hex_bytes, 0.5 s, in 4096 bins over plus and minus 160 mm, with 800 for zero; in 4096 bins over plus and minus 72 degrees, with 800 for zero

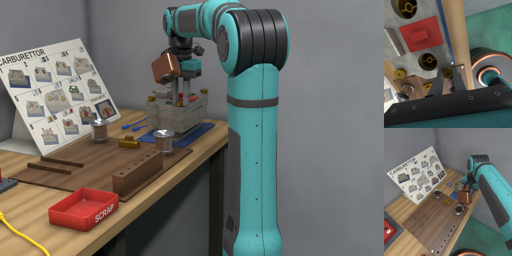R -33 413 1591, 0 100 0, 90 0 -43, 22. Camera 539, 0 30 95, 100 0 0

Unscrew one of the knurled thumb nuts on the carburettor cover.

8017FB7FB7FA7FD858AA1
